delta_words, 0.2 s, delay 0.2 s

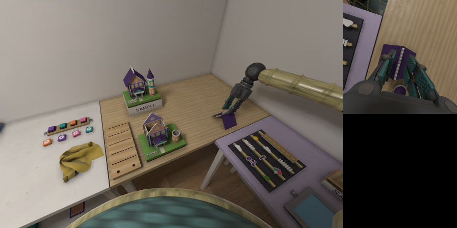R 340 519 565, -31 94 -15, -42 0 91, 30. Base. Head 5 45. Camera 620, 0 70 71, 100 0 0

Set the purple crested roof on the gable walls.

R down 1 close 30 B500500500
